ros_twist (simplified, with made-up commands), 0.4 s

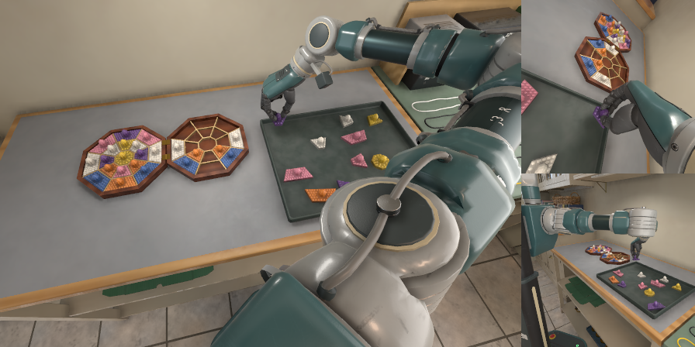R 403 -441 887, -3 -8 -100, 70 71 -8, 8, tips 14 35 124, 24 58 125, 6 57 125, -10 43 56, -22 42 51. Base. Head -46 57. Camera 100 -56 1344, 37 -39 -84, -72 -69 0

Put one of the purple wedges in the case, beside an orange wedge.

twist: {linear: {x: 0.048, y: 0.075, z: -0.003}, angular: {x: -0.18, y: -0.01, z: -0.70}}
gripper: {position: 0.000}
thumb: {thumb_x: 0.000, thumb_y: 0.000, thumb_z: 0.000}
index: {index_x: 0.000, index_y: 0.000, index_z: 0.000}
middle: {middle_x: 0.000, middle_y: 0.000, middle_z: 0.000}
ring: {ring_x: 0.000, ring_y: 0.000, ring_z: 0.000}
little: {little_x: 0.000, little_y: 0.000, little_z: 0.000}
cmd_vel: {linear: {x: 0.000, y: 0.000}, angular: {z: 0.000}}
head: {pan: 0.00, tilt: 0.00}
